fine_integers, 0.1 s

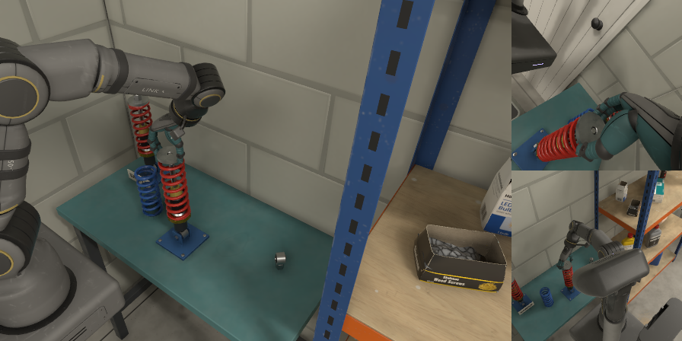R 409 -8 283, 2 0 -100, -9 100 0, 50, tips 13 9 105, 18 70 105, 3 71 105. Base. Camera -43 -564 785, 64 46 -62, 59 -81 1
40925,-834,28277,-1389,31192,8,4950,1291,863,10465,1848,7008,10518,332,7138,10527,0,0,0

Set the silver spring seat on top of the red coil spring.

40971,-870,27052,-1384,31179,-3,3462,1463,3491,10018,1770,5314,10319,388,6177,10414,-1,0,-1
